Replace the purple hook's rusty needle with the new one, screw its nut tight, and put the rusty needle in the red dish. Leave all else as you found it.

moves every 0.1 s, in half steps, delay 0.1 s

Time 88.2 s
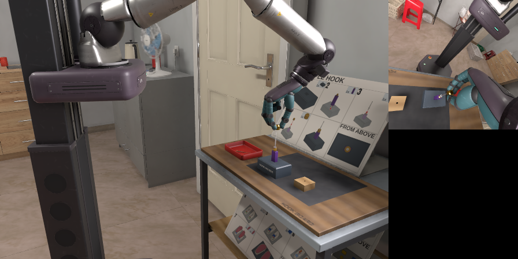C519 R560576476500600500400500501007t515534624i524557626m506556625r490542556l478541551e520476452

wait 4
R497502501
R497506503
R497512503
R496516500
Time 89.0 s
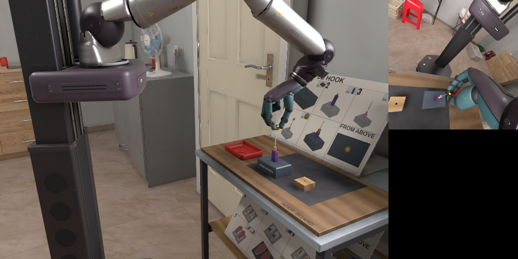C519 R560576476499600500400499501007t515534624i524557626m506556625r490542556l478541551e520476453

R496520498500494500500
R498524499500486500500
R498530499501480498500
R498534499501480498500
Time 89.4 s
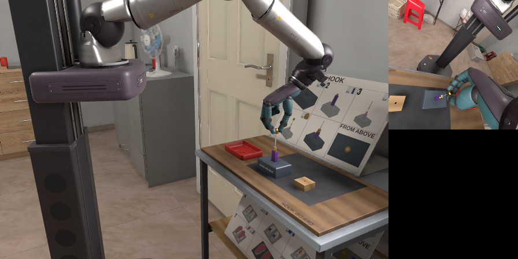C519 R559580476499600500400499497007t515534624i524557626m506556625r490542556l478541551e521479454

R498536499500480500500
R498536499498478499500
R498532499498478499500i499494498m499494497r500501500
R496528498500478500500
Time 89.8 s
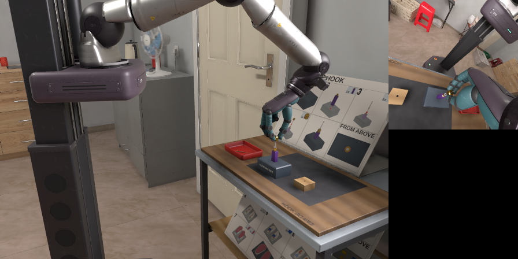C519 R560585476500600500401500486007t515534624i524557626m506556625r490542556l478541551e522482455

R496520498500480500500
R498514499500480500500e503514503
R498510499500478500500i498492498m500497499e500518489
R498508499500480500500e502526481
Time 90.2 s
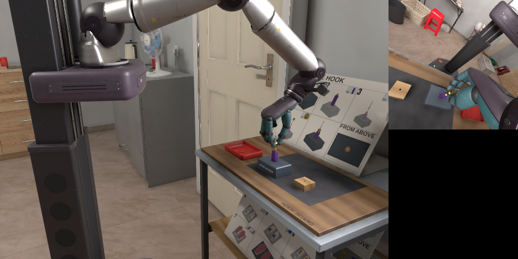C519 R559590476500600500403500474006t515535624i525557626m505554624r490543556l478541551e523484457

R500506500500486500500e499522482
hold
R499500502
R497500501
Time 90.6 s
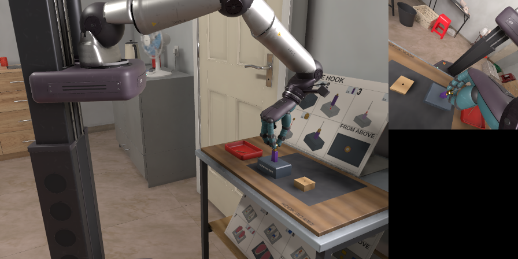C519 R560591477499600500406499465006t515535624i525557626m506555625r490543556l478541551e523487455

R494500499
R493500497
R495500496
R498500495
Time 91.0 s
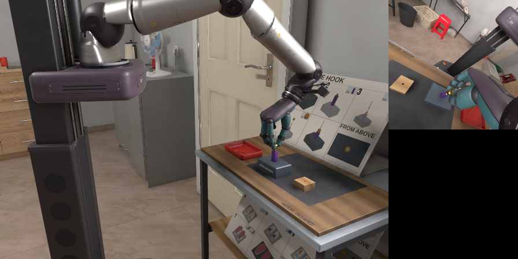C519 R559591477500600500406499465006t515535624i525557626m506554625r490543556l478541551e523487455

R502500496
R501500498
R500500500
R497500501
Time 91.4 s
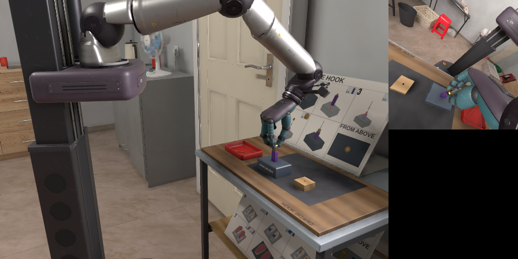C519 R560591476499600500406499465005t514535624i525557626m506554625r490543556l478541551e523488455

R496500498
hold
R496500498
Rt503512497i497492497
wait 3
R498500499501512498500t503514495i498491497
R498500499501530498500t503515494
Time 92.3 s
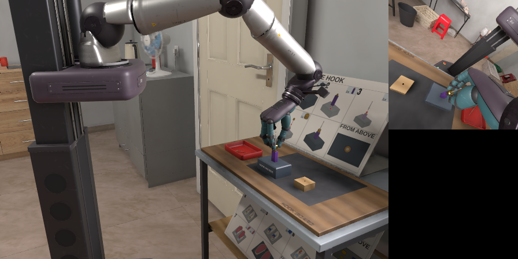C519 R559592476500600500406499466006t514534625i524557626m505554625r490543556l478541551e523488454

R498500499501556498500i498491496
R498498499500582500500t503514495
R498498499500610500500
R498498499502632501500
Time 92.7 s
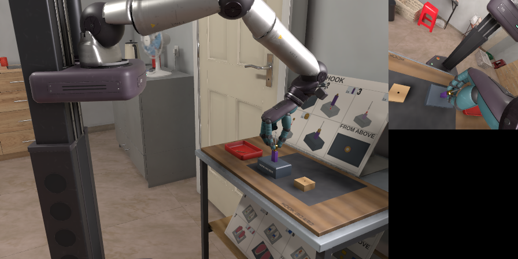C519 R560592476500600499400500499005t514535624i525556626m505554625r490543556l478541551e522489448

R498498499502644501500
R499498497502650501500e451480390
R501498498502652501500
R500498500503652499500
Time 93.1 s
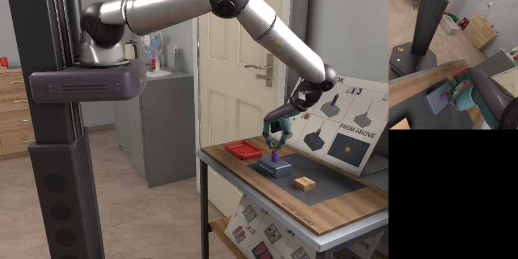C519 R560592476500600499430501572005t514535624i525556626m505554625r490543556l478541551e515486432

R500498500503652499500
R498498499503652499500
R498498499503652499500
R498498499501652498500
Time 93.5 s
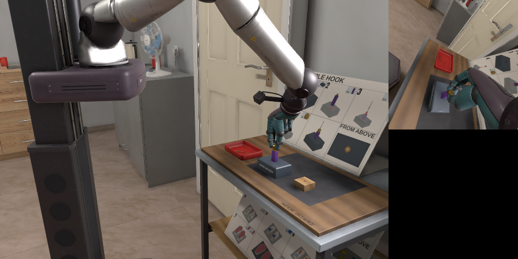C519 R560592476500600500509500600005t514535624i525556626m505554625r490543556l478541551e504476420

R498498499500652500500
R498498499500652500500
R498498499501652498500e516474538
R498498499499652497500e532492550
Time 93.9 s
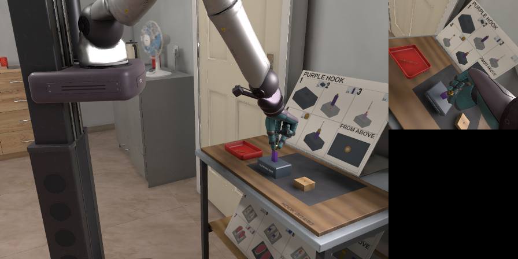C519 R560592476499600501576500565006t514534624i524556625m505553624r490543556l478541551e502470420

R496498498498652499500
R495498498497650501500e557520574
R495498498497650501500
R495498498497650501500e559546579
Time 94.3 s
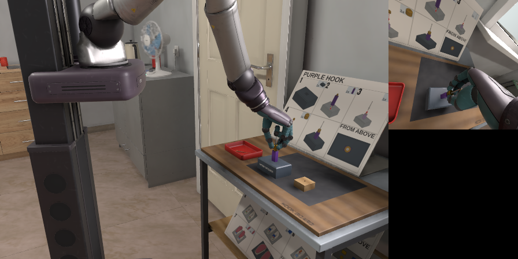C519 R560592476500600502599500484006t514534624i524556625m505554624r490543556l478541551e508470429

R496498500497652501500
R497498501497652501500t504516495m501499500
R497498503497652501500e541568556
R497498503497652501500
